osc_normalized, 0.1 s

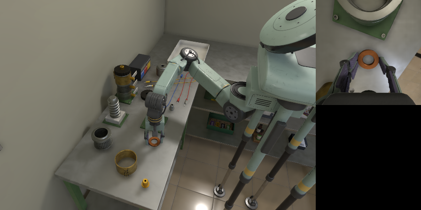R 575 188 19, 0 0 -100, -94 -34 0, 56. Base. Camera 367 806 822, 23 -71 -66, -95 -32 3

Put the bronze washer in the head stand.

[0.004, -0.005, 0.057, 0.000, 0.000, 0.000, 0.21, 0.000, 0.000, 0.000]
